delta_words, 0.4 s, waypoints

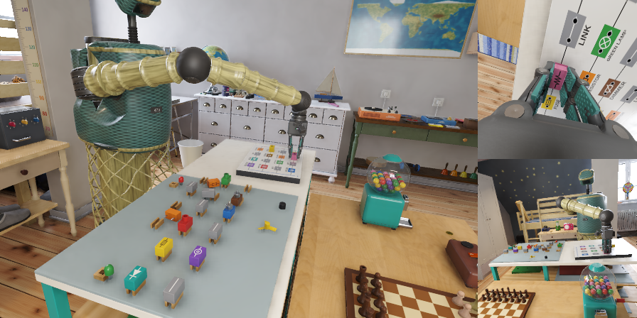R 270 391 1187, 1 100 1, -97 1 25, 22. Base. Camera 441, 2 34 94, 100 -5 0

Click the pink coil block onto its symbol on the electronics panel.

R up 3 tipaway 0 close 22 B500500500
